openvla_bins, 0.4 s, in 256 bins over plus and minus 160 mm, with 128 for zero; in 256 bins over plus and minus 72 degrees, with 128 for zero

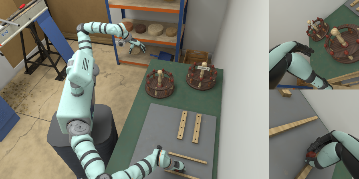R 227 432 1074, 8 66 75, 99 2 -12, 12, tips 13 27 104, 20 49 105, 5 53 105. L 17 -259 1383, 8 66 75, -100 8 4, 81, tips 13 10 103, 18 -89 104, 3 -90 105. Base. Camera 2014, -8 -66 -75

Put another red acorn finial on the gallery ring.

127 121 120 128 128 128 0 128 129 128 128 128 128 128 128 128 128 128 128 128 128 128 255 128 128 128 128 128 128 128 128 128 128 128 128
